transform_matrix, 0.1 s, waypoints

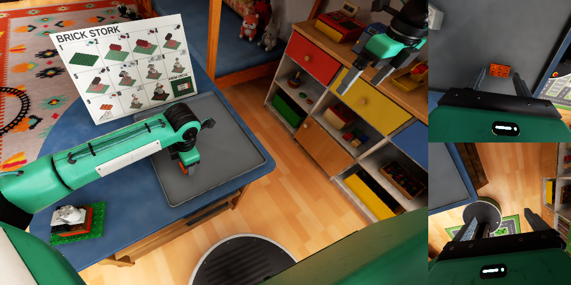R 422 -331 306, 0 0 -100, 0 -100 0, 110. L 497 116 35, 0 0 -100, -99 -12 0, 64. Base. Camera 199 184 607, 49 -27 -83, -37 -92 8
right matrix: 1.000 0.000 -0.002 0.422 0.000 -1.000 -0.001 -0.331 -0.002 0.001 -1.000 0.306; gripper: 0.110
left matrix: 0.118 -0.993 0.005 0.497 -0.993 -0.118 -0.003 0.116 0.003 -0.004 -1.000 0.035; gripper: 0.064
base: 0.000 0.000 0.000

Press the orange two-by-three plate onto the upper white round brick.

right matrix: 1.000 0.000 -0.001 0.422 0.000 -1.000 0.000 -0.331 -0.001 0.000 -1.000 0.306
left matrix: 0.105 -0.994 0.007 0.497 -0.994 -0.105 -0.007 0.116 0.008 -0.006 -1.000 0.021
base: 0.000 0.000 -0.001
